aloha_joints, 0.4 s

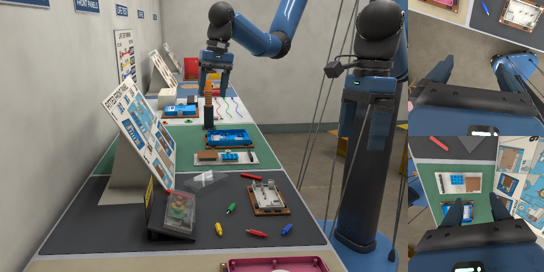R joints -19 27 88 -3 -107 121, 586 -52 1031, 15 -1 -99, 96 -23 15, 58. L joints 25 15 102 0 -110 135, 494 404 1006, 11 5 -99, -34 -94 -8, 94. Torso joints 795. Base. Camera 1050 813 1227, -42 -85 -32, -89 45 -2
[0.428, 0.256, 1.785, 0.001, -1.921, 2.360, 1.00, -0.336, 0.468, 1.540, -0.058, -1.867, 2.117, 0.62, 0.795, 0.000, 0.000, 0.000]

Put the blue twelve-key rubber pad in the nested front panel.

[0.428, 0.257, 1.782, 0.001, -1.920, 2.359, 1.00, -0.442, 0.320, 1.554, -0.243, -1.624, 1.696, 0.53, 0.795, 0.000, 0.000, 0.000]
